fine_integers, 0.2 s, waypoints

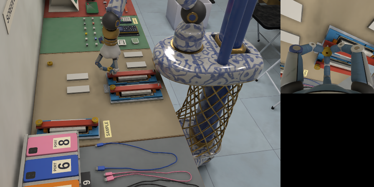R 438 54 65, 2 2 -100, -99 13 -2, 21, tips 0 -20 132, 16 9 132, -16 8 132. Base. Camera 559 1143 892, -18 -73 -66, -98 19 7
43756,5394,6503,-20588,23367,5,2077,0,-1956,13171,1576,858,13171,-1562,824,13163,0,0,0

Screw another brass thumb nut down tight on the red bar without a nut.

43800,5339,6183,-20262,22997,-11,603,0,-1456,12871,854,449,12705,-917,523,12816,18,3,-3
